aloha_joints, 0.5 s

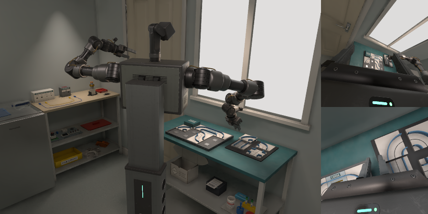R joints 68 55 -102 97 -50 -49 -20, 545 -470 925, 45 -35 -82, -60 -80 1, 22. L joints 64 75 -16 120 -64 18 -54, 499 344 1432, 64 -68 -36, -55 -73 41, 110. Torso joints 894. Base. Camera -1348 -480 1690, 90 29 -32, 31 -95 0
[1.108, 1.308, -0.279, 2.095, -1.119, 0.309, -0.937, 1.00, 1.193, 0.956, -1.776, 1.687, -0.880, -0.856, -0.355, 0.20, 0.894, 0.000, 0.000, 0.000]

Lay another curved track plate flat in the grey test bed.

[1.109, 1.309, -0.279, 2.095, -1.120, 0.310, -0.937, 1.00, 1.165, 0.886, -1.682, 1.470, -1.118, -0.813, -0.009, 0.20, 0.894, 0.000, 0.000, 0.000]
